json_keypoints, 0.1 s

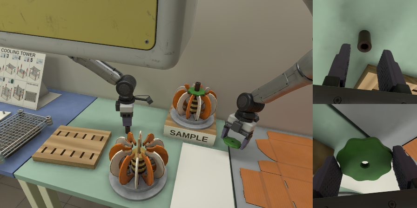R 403 -365 71, -18 11 -98, -54 -84 0, 75. L 385 101 75, 0 0 -100, -94 -33 0, 41. Base. Camera -245 -170 577, 84 19 -52, 25 -97 6
{"right": {"points": [424.0, -378.0, 188.4, 428.3, -324.9, 70.9, 377.0, -404.4, 71.2]}, "left": {"points": [384.6, 101.1, 195.1, 355.7, 90.9, 75.1, 413.4, 111.2, 75.1]}, "base": [0.0, 0.0, 0.000]}

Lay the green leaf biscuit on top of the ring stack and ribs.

{"right": {"points": [410.2, -359.1, 244.3, 414.0, -309.7, 126.7, 365.9, -382.2, 126.9]}, "left": {"points": [384.6, 101.0, 195.1, 355.7, 90.8, 75.1, 413.4, 111.1, 75.1]}}
